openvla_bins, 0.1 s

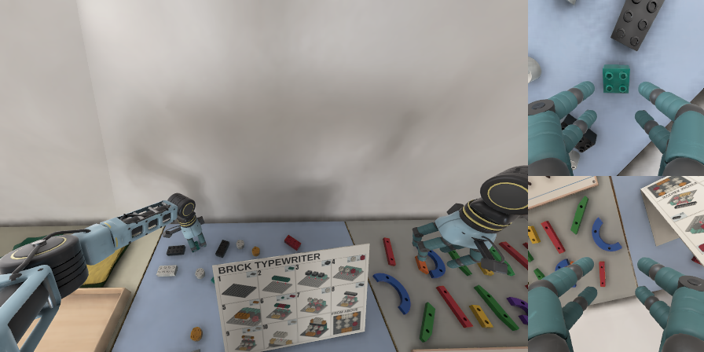R 412 185 445, 0 74 67, -97 -16 19, 45, tips 19 -31 131, 19 30 131, -19 30 131, -19 -30 131. L -270 261 747, 0 75 67, -50 -57 65, 45, tips 18 31 131, 19 -30 131, -19 -30 131, -19 31 131. Base. Camera 738, 0 -74 -67

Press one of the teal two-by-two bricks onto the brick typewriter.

128 128 128 128 128 128 103 128 128 128 128 128 128 128 128 128 128 128 128 128 128 128 128 128 128 105 128 128 128 128 128 128 128 128 128 128 128 128 128 128 128
